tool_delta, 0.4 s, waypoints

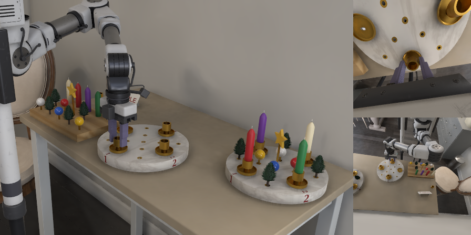R -146 511 1090, 0 100 -1, 73 -1 -69, 36. Base. Camera 575, 2 37 93, 100 -5 0

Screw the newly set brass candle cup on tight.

R500500500500500500464 B500500500
